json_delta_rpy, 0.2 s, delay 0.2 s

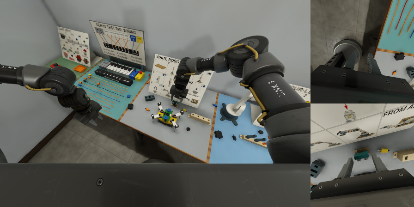R 580 -155 868, 0 0 -100, -42 -91 0, 56. L 378 325 945, -1 0 -100, 88 -47 0, 32. Base. Head 0 55. Camera 122 0 1479, 57 0 -82, 0 -100 0

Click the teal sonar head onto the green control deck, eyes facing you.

{"right": {"position": {"x": 0.4, "y": 1.9, "z": -12.1}}}
